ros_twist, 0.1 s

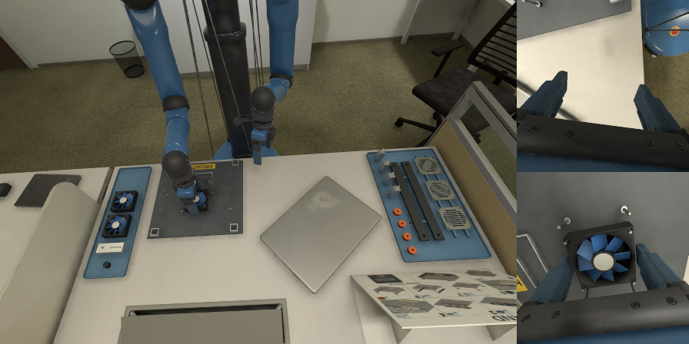R 512 -131 792, 0 0 -100, 100 0 0, 88. L 372 126 863, 15 -5 -99, -91 38 -16, 94. Base. Camera 963 132 1598, -56 -3 -83, 4 100 -6

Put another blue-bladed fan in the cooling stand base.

right_twist: {linear: {x: -0.008, y: -0.101, z: 0.108}, angular: {x: 0.00, y: 0.00, z: 0.00}}
right_gripper: {position: 0.088}
left_twist: {linear: {x: 0.000, y: 0.000, z: 0.000}, angular: {x: 0.00, y: 0.00, z: 0.00}}
left_gripper: {position: 0.094}
cmd_vel: {linear: {x: 0.000, y: 0.000}, angular: {z: 0.00}}
